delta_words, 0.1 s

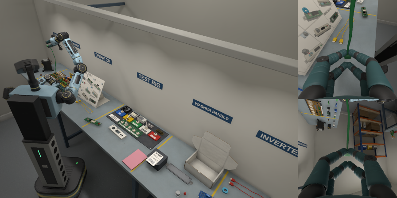R -877 601 1678, -81 48 33, -40 -4 -92, 0, tips 19 -8 131, 19 8 132, -19 5 131, -19 -4 131. L -857 1118 1672, 72 61 -33, -40 -1 -92, 1, tips 19 9 131, 19 -8 130, -19 -5 132, -19 5 132. Base. Camera 1219, 3 57 82, 100 -5 0

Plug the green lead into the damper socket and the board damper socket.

R right 14 down 14 away 6 tipnear 9 cw 7 tipleft 9t500527483i500461471m500466474r500535473 L left 9 up 21 away 7 ccw 7 close 1t500475485i500536474m500537470r500464471 B500500500
